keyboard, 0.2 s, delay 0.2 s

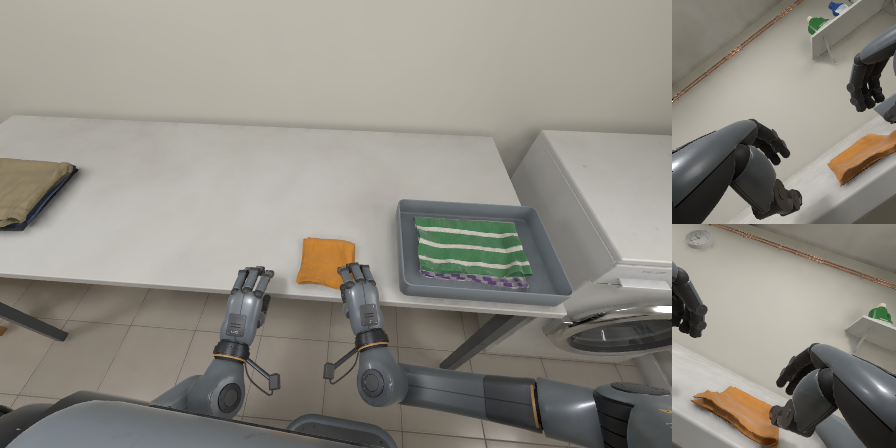R 19 603 313, -26 55 80, 4 -82 58, 25, tips 17 26 123, 25 68 124, 6 68 124, -14 68 121. L -157 600 295, 12 55 82, -6 83 -55, 46, tips 17 -16 123, 26 -78 125, 6 -78 125, -15 -78 121. Base. Head 9 52. Camera 1467, 0 78 62, 100 0 0

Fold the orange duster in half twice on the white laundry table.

R> a7 w9 k6 e2 l3 x8 thumb 0 -1 1 index 0 -2 0 middle 0 -2 0 ring 0 -4 0 L> x1
